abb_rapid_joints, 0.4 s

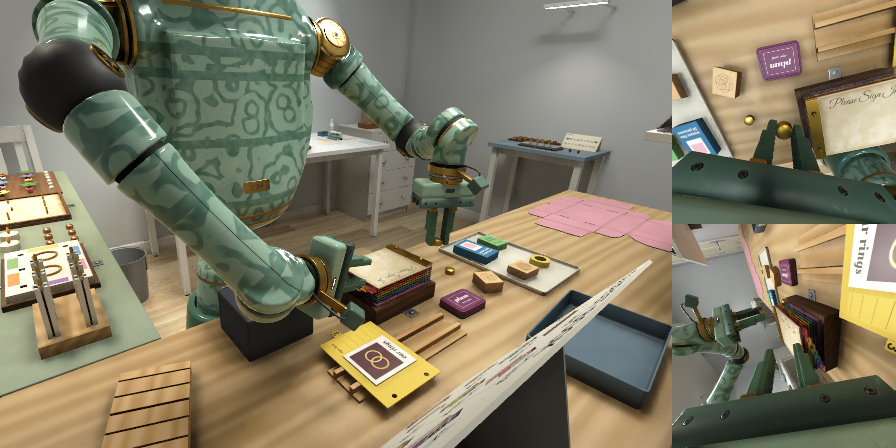R joints 83 15 -136 70 -133 -57 -35, 434 31 911, -20 94 -29, 2 -30 -95, 26. L joints 35 39 -38 107 98 -132 62, 425 253 911, 1 0 -100, -46 -89 0, 21. Torso joints 390. Base. Camera 834 -365 1212, -71 60 -36, 64 77 3
T_ROB_R: MoveAbsJ [83.4,15.4,-136.0,70.1,-133.2,-57.0,-34.6], vmax, fine, tool0;
T_ROB_R: g_MoveTo 25.9;
T_ROB_L: MoveAbsJ [35.0,39.4,-38.1,107.4,98.0,-131.5,62.1], vmax, fine, tool0;
T_ROB_L: g_MoveTo 21.1;
Set_torso [389.9];
Set_base [0.0,0.0,0.0];

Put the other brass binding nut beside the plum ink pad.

T_ROB_R: MoveAbsJ [74.7,12.9,-132.8,56.2,-135.8,-67.2,-29.1], vmax, fine, tool0;
T_ROB_L: MoveAbsJ [26.0,36.2,-32.4,98.9,82.1,-119.8,3.9], vmax, fine, tool0;
T_ROB_L: g_MoveTo 0.0;
Set_base [0.1,0.0,0.0];
